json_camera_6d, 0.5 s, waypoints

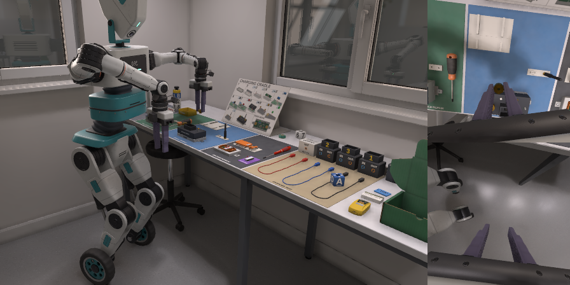R -225 22 1516, -1 95 32, 66 25 -70, 48. L -76 -187 2014, -2 94 33, 82 21 -54, 24. Base. Camera 614, 2 -95 -32
{"right": {"position": [-0.225, 0.022, 1.516], "rotation": [0.747, -0.207, 0.632, 0.665, 0.249, -0.704], "gripper": 0.048}, "left": {"position": [-0.076, -0.187, 2.014], "rotation": [0.576, -0.263, 0.774, 0.818, 0.206, -0.538], "gripper": 0.024}, "base": [0.000, 0.000, 0.000]}

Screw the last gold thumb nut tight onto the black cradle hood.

{"right": {"position": [-0.224, 0.021, 1.516], "rotation": [0.747, -0.200, 0.634, 0.665, 0.253, -0.703], "gripper": 0.048}, "left": {"position": [-0.081, -0.136, 1.894], "rotation": [0.382, -0.291, 0.877, 0.924, 0.144, -0.355], "gripper": 0.017}, "base": [0.000, 0.000, 0.000]}
